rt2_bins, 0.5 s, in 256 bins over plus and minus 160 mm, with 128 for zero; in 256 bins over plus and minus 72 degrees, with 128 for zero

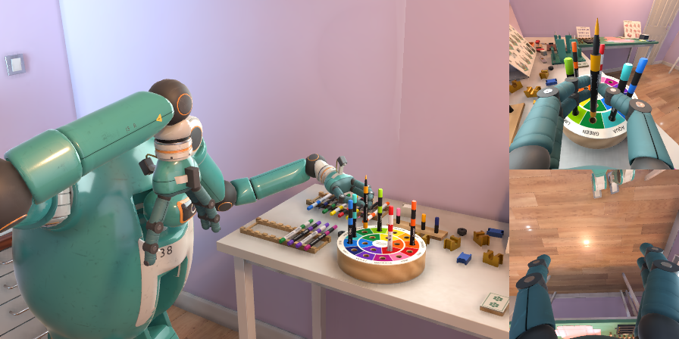R 303 -189 334, 0 0 -100, 18 98 -1, 126, tips 0 -75 146, 12 74 147, -12 74 147. L 412 510 142, 81 -56 -17, -57 -82 0, 8, tips 0 13 145, 12 -12 146, -12 -12 147. Base. Camera 829 -924 764, -44 84 -33, 89 45 -5

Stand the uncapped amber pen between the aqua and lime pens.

0 128 128 128 128 128 128 0 128 128 128 128 128 128 128 128 128 129 127 120 132 131 128 255 128 128 128 128 128 128 128 128 128 128 128 128
